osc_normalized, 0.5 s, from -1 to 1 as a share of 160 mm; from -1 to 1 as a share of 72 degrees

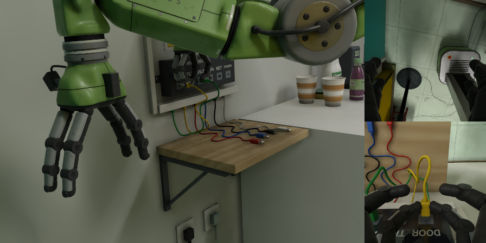R 602 -180 190, 0 0 -100, 16 99 0, 38, tips 18 -27 131, 18 27 131, -18 13 144, -18 -13 145. L 380 405 167, 0 0 -100, 0 -100 0, 126, tips 18 74 147, 18 -74 147, -18 -74 147, -18 74 147. Base. Camera -24 765 353, 56 -79 -24, -82 -56 -7

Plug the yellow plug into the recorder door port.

[0.072, -0.016, 0.000, 0.000, 0.000, 0.000, 0.40, 0.000, 0.000, 0.000, 0.000, 0.000, 0.000, 0.000, 0.000, 0.000, 0.000, 0.000, 0.000, -0.003, 0.000, 0.001, 0.000, 0.000, 0.000, -1.00, 0.000, 0.000, 0.000, 0.000, 0.000, 0.000, 0.000, 0.000, 0.000, 0.000, 0.000, 0.000, 0.000, 0.000, 0.000]
